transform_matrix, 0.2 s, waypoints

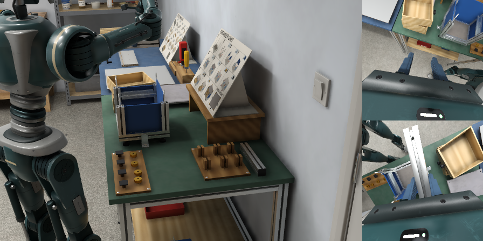R 545 -40 1191, -18 24 -95, 81 59 -1, 30. L 354 324 1150, 49 -41 -77, -64 -77 0, 46. Base. Camera -870 -1246 1641, 75 52 -41, 56 -83 -2
right matrix: -0.556 0.811 -0.183 0.545 0.773 0.585 0.245 -0.040 0.306 -0.006 -0.952 1.191; gripper: 0.030
left matrix: 0.585 -0.643 0.495 0.354 -0.494 -0.766 -0.412 0.324 0.644 -0.004 -0.765 1.150; gripper: 0.046
base: 0.000 0.000 0.000

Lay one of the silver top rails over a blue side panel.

right matrix: -0.630 0.746 -0.219 0.544 0.705 0.666 0.241 -0.040 0.326 -0.002 -0.946 1.132; gripper: 0.000
left matrix: 0.584 -0.643 0.495 0.354 -0.494 -0.766 -0.412 0.323 0.644 -0.004 -0.765 1.151
